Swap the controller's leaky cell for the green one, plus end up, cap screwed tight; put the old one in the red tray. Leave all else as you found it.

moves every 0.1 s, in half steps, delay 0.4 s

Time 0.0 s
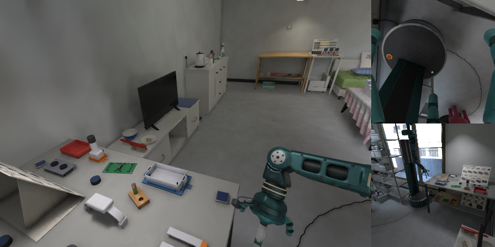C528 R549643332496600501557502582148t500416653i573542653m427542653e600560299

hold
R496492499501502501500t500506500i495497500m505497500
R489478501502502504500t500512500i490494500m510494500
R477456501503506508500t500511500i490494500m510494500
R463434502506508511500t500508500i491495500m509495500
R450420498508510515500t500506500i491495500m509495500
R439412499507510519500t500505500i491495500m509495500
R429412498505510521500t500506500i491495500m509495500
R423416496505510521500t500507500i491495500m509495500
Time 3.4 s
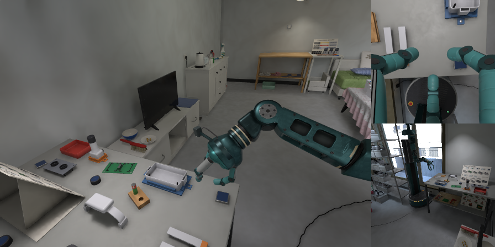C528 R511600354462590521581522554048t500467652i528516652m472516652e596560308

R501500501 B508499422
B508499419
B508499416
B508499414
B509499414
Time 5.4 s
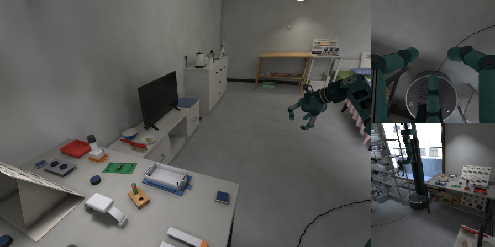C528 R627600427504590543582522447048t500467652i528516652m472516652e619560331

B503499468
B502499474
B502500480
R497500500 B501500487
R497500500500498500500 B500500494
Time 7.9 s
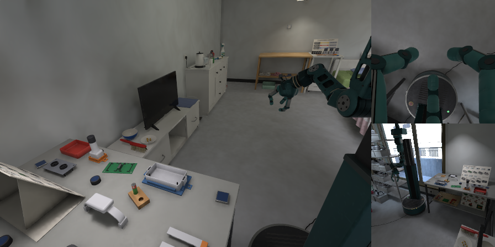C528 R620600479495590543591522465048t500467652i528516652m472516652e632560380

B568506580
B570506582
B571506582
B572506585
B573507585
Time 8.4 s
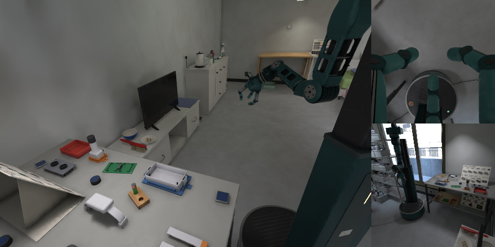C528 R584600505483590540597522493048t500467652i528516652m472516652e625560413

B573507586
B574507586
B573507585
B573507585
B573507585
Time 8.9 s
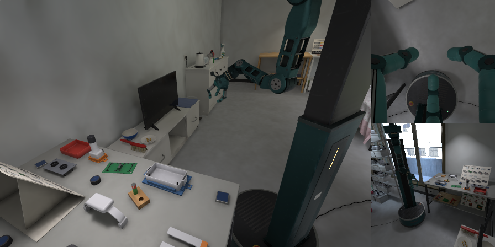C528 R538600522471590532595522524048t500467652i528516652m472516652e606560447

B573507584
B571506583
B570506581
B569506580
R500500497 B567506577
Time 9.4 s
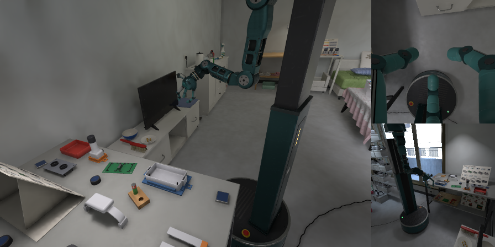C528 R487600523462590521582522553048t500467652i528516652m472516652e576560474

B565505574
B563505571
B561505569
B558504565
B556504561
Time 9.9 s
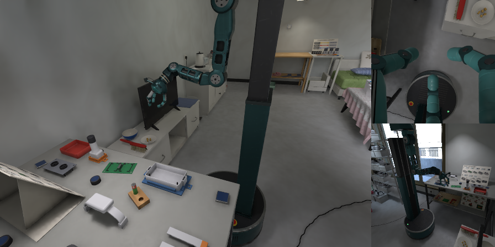C528 R441600508458590508561522576048t500467652i528516652m472516652e540560489

B553503559
B549503555
B546503551
B543502547
B540502541
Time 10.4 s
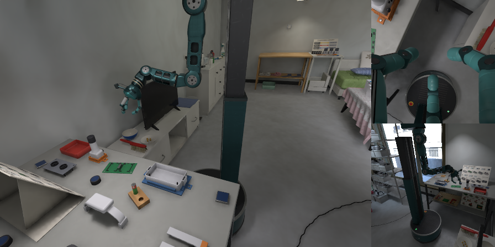C528 R408600485457590497539522589048t500467652i528516652m472516652e507560493

B535501537
R501500501 B532501533
R501498501 B528501529
B524501525
B520500520
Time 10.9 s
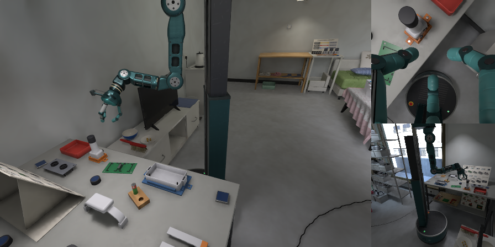C528 R387600462458590489521522595048t500467652i528516652m472516652e483560489

B516500515
R501498501 B512500512
B507500509
hold
R503500503
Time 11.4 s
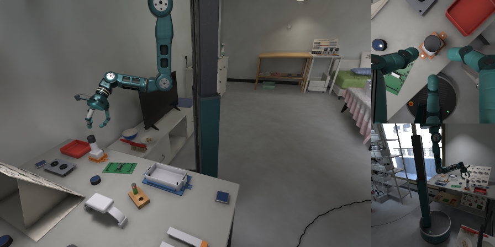C528 R377600449460590484511522597048t500467652i528516652m472516652e468560485

hold
hold
R499500499
hold
hold
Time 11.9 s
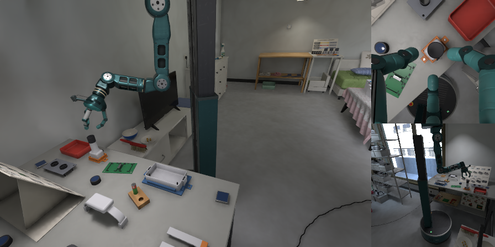C528 R375600447460590484509522597048t500467652i528516652m472516652e465560484

hold
hold
R489500498509492490500
R476502497520482478500
R466514496529472464500
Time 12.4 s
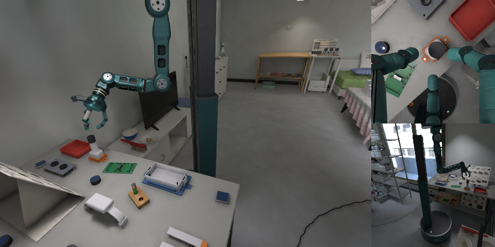C528 R376600446460590483509522597048t500467652i528516652m472516652e465560484

R469528496532464456500
R479528497526466459500
R491522498518474468500
R500512500509486481500
hold
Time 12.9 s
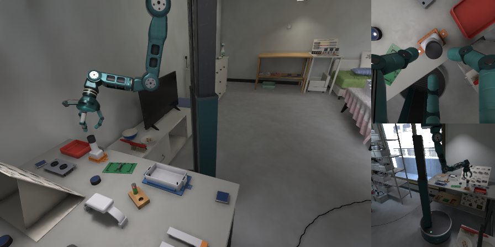C528 R371602446479598494496506600048t500467652i528516652m472516652e450558481

hold
hold
R499512499
R497524497
R497536497
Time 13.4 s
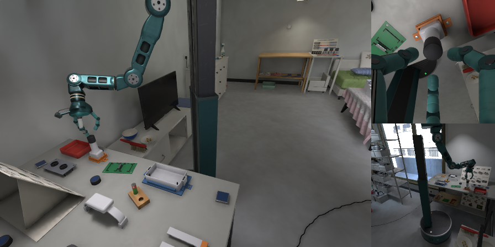C528 R370606446499600503480497598048t500467652i528516652m472516652e431550476

R499540499
R500536500
R500526500
R499512501
R500504500
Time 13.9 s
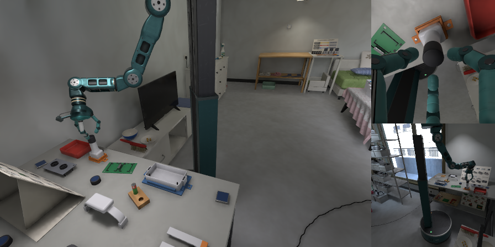C528 R370612446500600503480497598048t500467652i528516652m472516652e431550476

R500500500
hold
Rt500503500i499499500m501499500
Rt500505500i497498500m503498500
R500502500t500505500
Rt500505500i497498500m503498500
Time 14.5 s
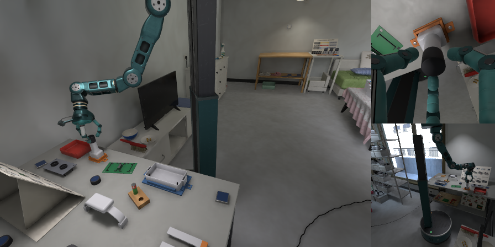C528 R370617446499600503480497598048t500467652i528516652m472516652e430550476

R500502500499498499500t500505500i497498500m503498500
Rt500505500i497498500m503498500
R500500500500494500500t500505500i497498500m503498500
R501500501500474500500t500499500i497498501m503498501
R501500501500446500500i499500500m499500500
R499500501501416501500t500510496i489494495m510494495
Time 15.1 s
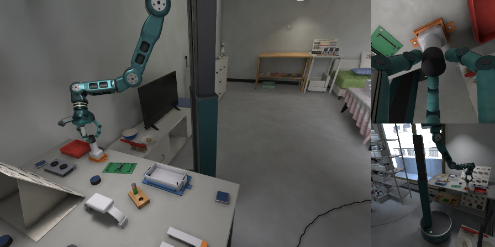C528 R370617446500600503480497598037t500475652i524514652m476514652e430550476

R499500499500396500500t500519492i481489490m519489490
R500500500500386500500t500521490i478487487m522487487
R500498500500382500500t500522489i476486486m525485485
R500498500501382499500t500524488i473484483m528484483
R500498500501384499500t500526486i471483480m530482480
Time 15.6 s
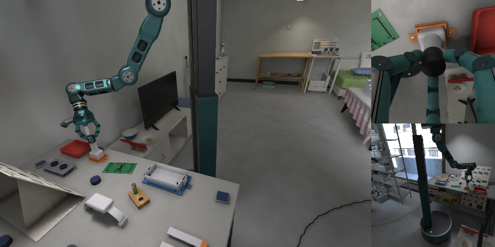C528 R370617446498600502446497584032t500476652i521512652m479512652e424546474

R500498500500382500500
R499498499501382501500
R500498497501382501500i471483481
R500498497501384501500
R500498500500384503500
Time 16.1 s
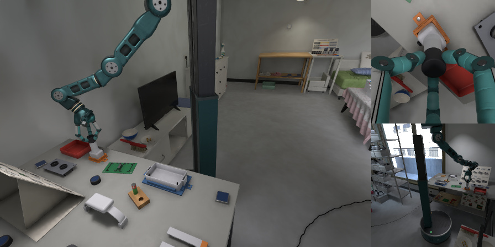C528 R370617446497600499400497493029t500479652i520512651m480512651e411533465

R500498500499382501500
R500500497499382501500
R500500497500382503500
R500500500500382503500
R501500499499382501500
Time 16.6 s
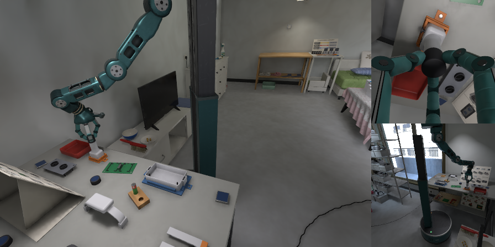C528 R370617446499600497459497409029t500479652i520512651m480512651e419538460

R501498499499382501500
R500498500497386503500
R499498499497404503500m529482481
R499498499497428503500
R499498499499460501500m529482481
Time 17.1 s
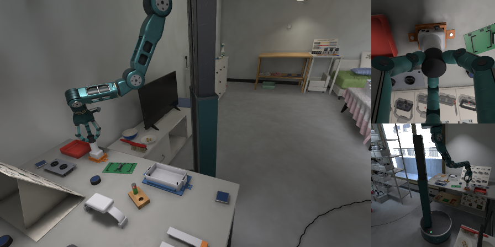C528 R370617446503600498561497420029t500479652i520512651m480512651e436551465

Rt500524487i473485483m526483483
R501500499497498500500t500521489i476486486m523485486
Rt500519491i479488489m520486489
Rm520486488
R500498500m520486488
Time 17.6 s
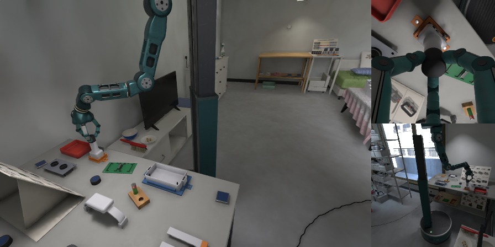C528 R370617446502600500599498483029t500479652i520512651m480512651e445555472

Ri479488488m520486488
Rt500510496i489494495m511493495
Rt500499500i499500500m501500500
Ri501500500m499500500
Rt500499500i501501500m499501500
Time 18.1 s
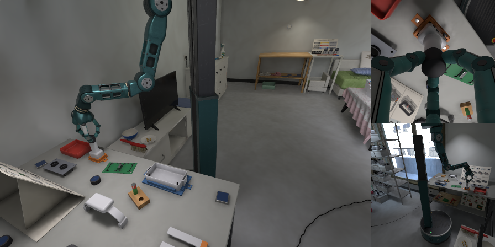C528 R370617446502600499599498484029t500478652i520512651m479512651e445556473

R500500500500516500500t500499500i501501500m499501500
R500500500500540500500t500498500i502501500m498501500
R501500499501570499500t500496500i503502500m497502500
R503502500501596499500i502501500m498501500
R500500500500612500500t500497500
R499500499500616500500i501501500m499500500
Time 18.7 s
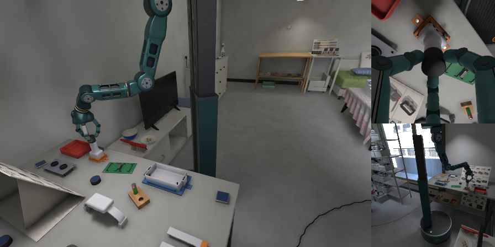C528 R370617446502600499598498480034t500475652i523513652m477513652e445555472

R497498500501618499500
R499498501501618499500t500499500
R500500500500618497500
R500500500499618499500
R500498500500618500500m499500500
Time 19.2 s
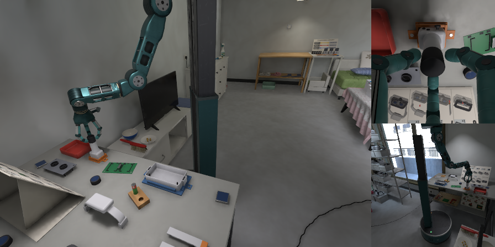C528 R370617446501600497549497413041t500471653i525514652m475514652e435550465

R501498501500618497500
R500498503500618497500
R499498501499616499500
R500500500497618500500
R500500500497618500500
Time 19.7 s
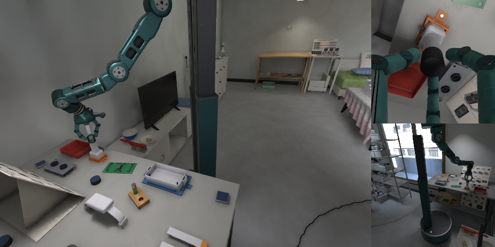C528 R370617446497600498446497416043t500470653i526515652m474515652e418537460

R500500500499616499500
R499500501500616500500
R499502501499618501500
R500502500499618501500
R500500500499618501500
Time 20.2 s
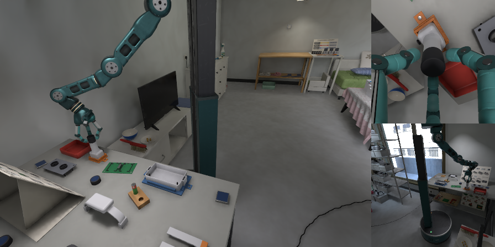C528 R370617446497600501400497508043t500470653i526515652m474515652e413535466

R501500501499618501500
R501500501499618501500
R500500500499618501500
R500500497499606501500
R501500499500584503500
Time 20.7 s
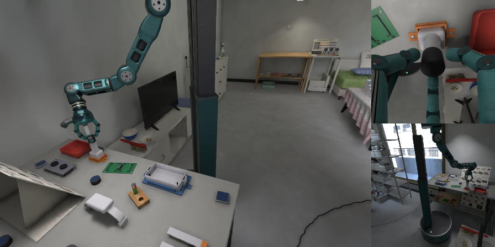C528 R370617446499600503460497592043t500470653i526515652m474515652e426547475

R500500500500556503500
hold
R500502500500506500500
hold
hold
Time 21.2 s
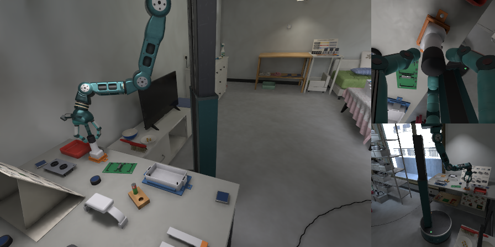C528 R370617446502600502553497585043t500470653i526515652m474515652e442555477

Rt500505500i496498500m504498500
R500502500
Rt500505500i496498500m504498500
R497500500500494500500t500505500i496498500m504498500
R500500500500472500500t500501500i496498500m504498500
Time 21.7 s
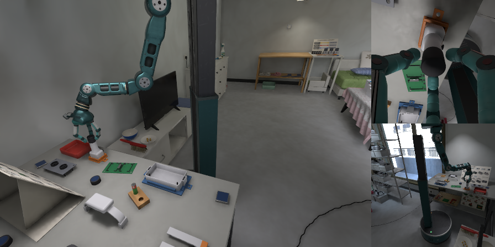C528 R370617446502600502563498578043t500470653i526515652m474515652e443556477

R500500500501446501500t500501500i499500500m501500500
R501500501501416499500t500508497i491495496m509495496
R500500500501394499500t500516493i482489490m517490491
R500500500500384500500t500521490i476486486m523487487
R497500500499384499500
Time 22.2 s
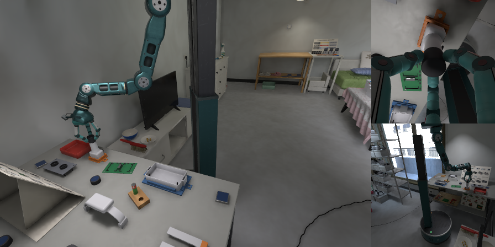C528 R370617446501600502551498586033t500475653i522513653m479512653e442555477

R497498500499384499500t500519491
R500498500500382500500
R500500500500382500500
R500498500501382499500
R499498499503382500500
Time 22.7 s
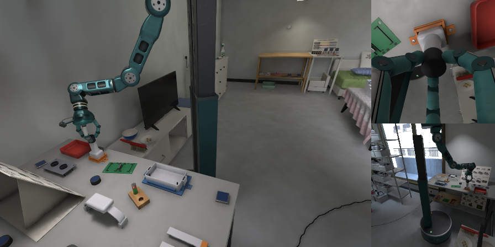C528 R370617446499600502457497590029t500478652i520512652m480511652e428549475

R499498499501382501500
R500498500501382501500
R500498500501382501500
R499500499501382501500
R497500500501382501500
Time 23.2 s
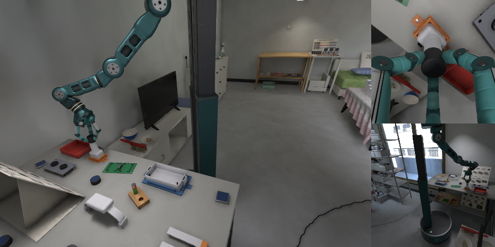C528 R370617446497600500400497505029t500478652i520512652m480511651e413535467

R497500500501382501500
R500500500501382501500
R499500499500382503500
R499500499500380503500
R500500500499380504500
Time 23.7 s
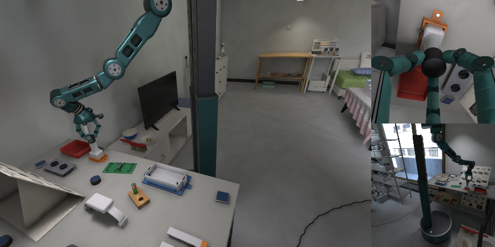C528 R370617446500600497448497414029t500478652i520512652m480511651e416535460

R500500500499380504500
R500500500499382504500
R499500499500384503500
R497500500500404503500
R497500500497428503500
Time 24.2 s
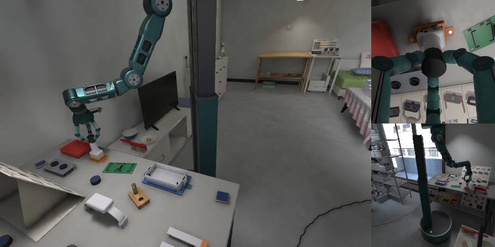C528 R370617446503600497551496414029t500478652i520512652m480511651e432548464

R499500499497458503500
R500498500
Rt500516493i480488489m519489490
Rt500513495i484490492m515491493
Rt500510496i488492494m511493495
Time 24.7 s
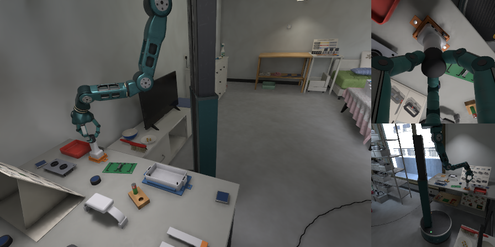C528 R370617446503600500598497481029t500478652i520512652m480511651e444555472

Rt500504499i496497499m504498499
Rt500500499i501500500m500500499
R500500500t500499500m499500500
R500500500500506500500t500499499i501501499m499501499
R500500500500528500500t500498500i502501500m498501500
R500500500500554500500t500495500i504502500m496502500
R501500499500584500500
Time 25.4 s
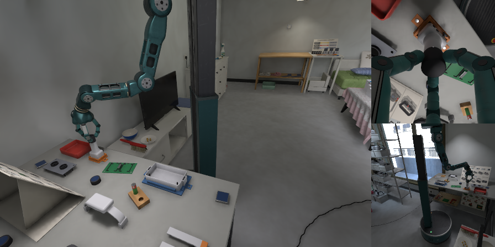C528 R370617446502600500599498484033t500476652i522513652m479512652e445556473

R500500497500604500500
R499500499500616500500
R499500499501618499500
R499500501501618499500
R499498501500618500500
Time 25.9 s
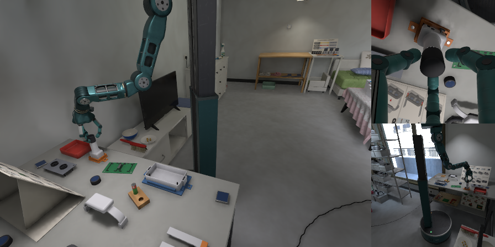C528 R370617446502600498581497441042t500470652i525515652m475515652e442554469

R500498500500618500500
R500498500500616497500
R499500501500616497500
R500500500499616499500
R500498500499618499500
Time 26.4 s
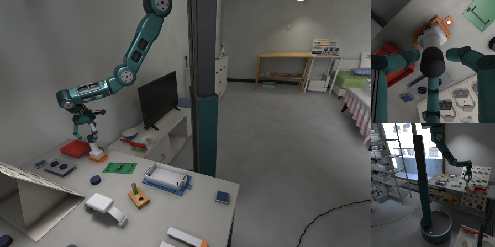C528 R370617446498600497486497401043t500470652i526515652m474515652e426544461

R499498501499618499500
R499498501499618501500
R500500500499618501500
R501502501497618500500
R500502500497618500500
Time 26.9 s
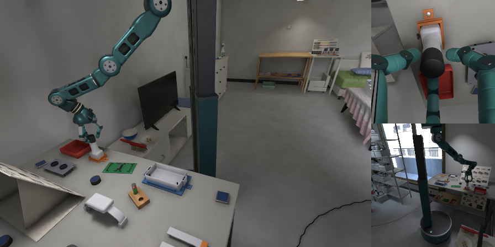C528 R370617446498600500406498465043t500470652i526515652m474515652e411532461

R500502500499618501500
R500500500499618501500
R500500500499618501500
R500500500499618501500
R500500500499618501500
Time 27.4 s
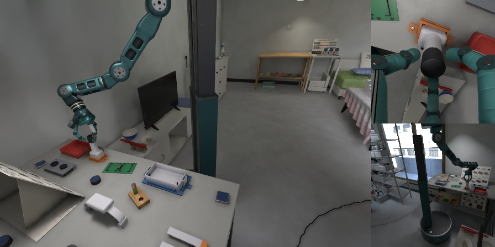C528 R370617446498600503425497566043t500470652i526515652m474515652e418541471

R500500500499614501500
R500500500500596503500
R500500500500572503500
R501500499500540503500
hold
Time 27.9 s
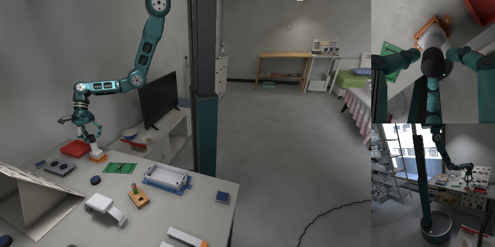C528 R370617446502600503523497597043t500470652i526515652m474515652e435552477

hold
hold
R499502501t500505500i496498500m503498500
R499504501501498499500
Rt500505500
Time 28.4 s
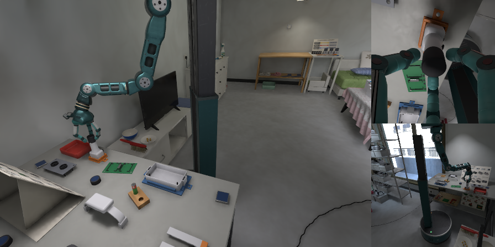C528 R370617446501600502563498578043t500470652i526515652m474515652e443556477

R499500499500494500500t500505500i496498500m503498500
R500500500500474500500t500505500
R501500501500446500500t500501500i500500501m499500500
R501500501500416500500t500507496i491495496m509495496
R500500500500394497500t500514493i482490490m518490491
R500500500500384497500t500519491i476486486m524486487
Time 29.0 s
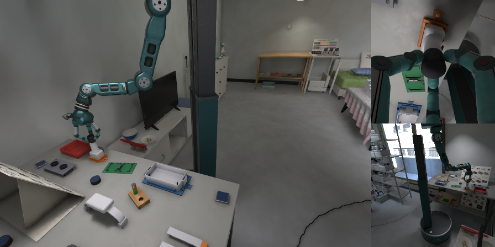C528 R369617446501600502561497579034t500476653i522513652m477513652e443555477

R497500500499384499500
R499498499500382500500
R500498500500382500500
R500500500500382500500
R499498501501382499500
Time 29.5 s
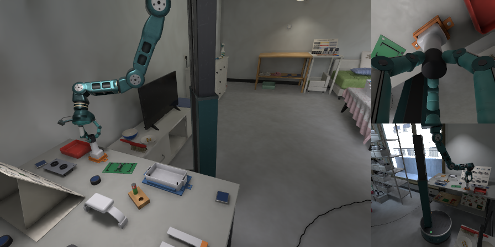C528 R370617446500600503488497599030t500479652i520512651m479512651e432551476

R499498501503382500500
R499500501503382500500
R500500500501382499500
R500498500500384500500
R499498499501382501500
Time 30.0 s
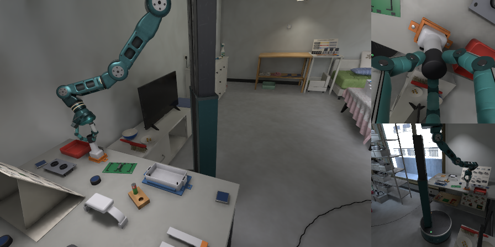C528 R370617446497600500407497536029t500479652i520512651m479512651e415538469

R500500500501382501500
R499500499501380501500
R500500500500382503500
R499500499500382503500
R499500499500382503500
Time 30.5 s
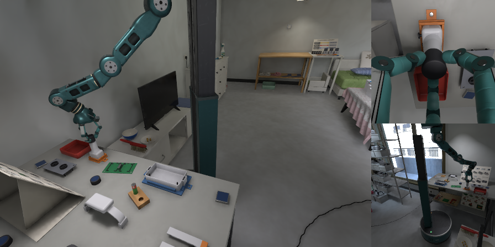C528 R370617446499600498424497435029t500479652i520512651m479512651e413533460

R500500500500382503500
R500500500500382503500
R500500500499380501500
R500500500499386501500
R499500499499404504500
